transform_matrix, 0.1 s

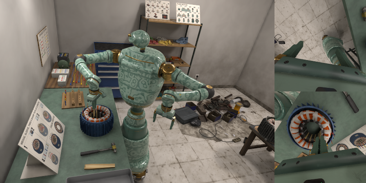R 456 -125 1025, -1 -1 -100, 97 23 -1, 3. L 338 359 1039, -1 0 -100, 0 -100 0, 110. Base. Camera 1245 585 1772, -78 -38 -49, -49 86 11
right matrix: -0.235 0.972 -0.010 0.456 0.972 0.235 -0.011 -0.125 -0.009 -0.013 -1.000 1.025; gripper: 0.003
left matrix: 1.000 0.002 -0.005 0.338 0.002 -1.000 -0.005 0.359 -0.005 0.005 -1.000 1.039; gripper: 0.110
base: 0.000 0.000 0.000

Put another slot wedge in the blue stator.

right matrix: -0.230 0.973 -0.002 0.459 0.973 0.230 -0.008 -0.127 -0.007 -0.004 -1.000 1.003; gripper: 0.000
left matrix: 1.000 0.003 -0.005 0.338 0.003 -1.000 -0.005 0.358 -0.005 0.005 -1.000 1.040
